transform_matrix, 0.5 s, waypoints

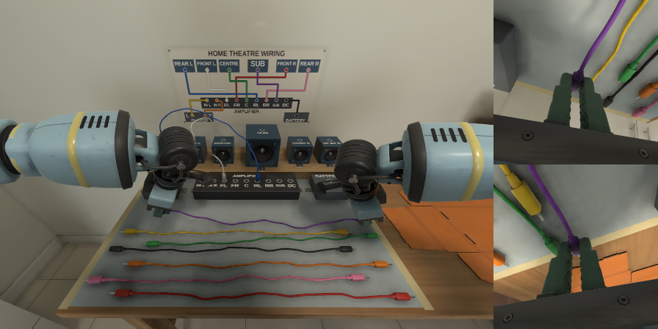R 518 -307 36, 2 -45 -89, 99 -11 8, 11. L 530 227 58, 3 45 -89, -100 -7 -7, 11. Base. Head 0 37. Camera 230 0 429, 80 0 -60, 0 -100 0
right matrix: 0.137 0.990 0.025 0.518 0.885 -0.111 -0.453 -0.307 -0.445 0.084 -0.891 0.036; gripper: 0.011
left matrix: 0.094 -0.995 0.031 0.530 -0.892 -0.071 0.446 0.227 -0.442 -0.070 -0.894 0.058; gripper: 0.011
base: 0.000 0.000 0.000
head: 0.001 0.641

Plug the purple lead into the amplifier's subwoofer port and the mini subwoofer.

right matrix: 0.445 0.869 0.217 0.527 0.895 -0.439 -0.075 -0.250 0.030 0.228 -0.973 0.114; gripper: 0.000
left matrix: 0.373 -0.908 0.193 0.575 -0.927 -0.371 0.049 0.155 0.027 -0.197 -0.980 0.177; gripper: 0.000
